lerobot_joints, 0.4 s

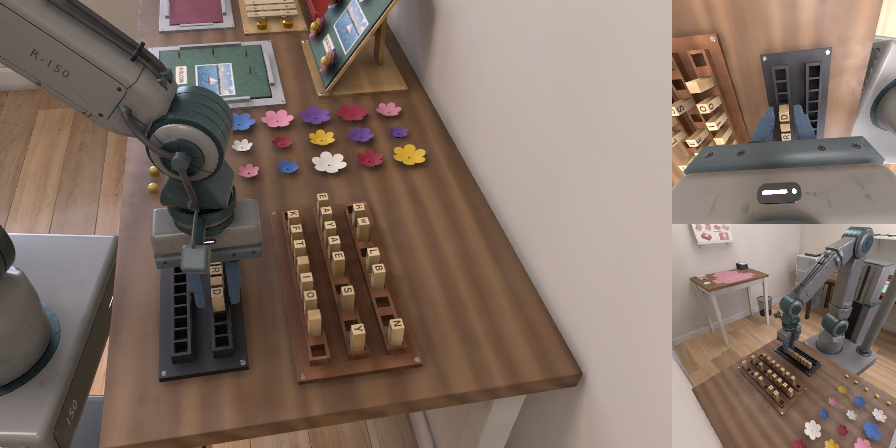R joints 11 -4 9 133 1 50 -103, 366 -8 51, 1 0 -100, -98 -19 -1, 28. Torso joints 315. Camera 495 -490 611, 1 73 -68, 100 1 3
{"j1.pos": 11.2, "j2.pos": -4.2, "j3.pos": 9.4, "j4.pos": 133.5, "j5.pos": 0.7, "j6.pos": 50.3, "j7.pos": -103.1, "grip.pos": 25, "t1.pos": 315.4}

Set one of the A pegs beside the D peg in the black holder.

{"j1.pos": 9.0, "j2.pos": -2.1, "j3.pos": 11.7, "j4.pos": 124.3, "j5.pos": 0.3, "j6.pos": 57.4, "j7.pos": -98.4, "grip.pos": 25, "t1.pos": 315.4}
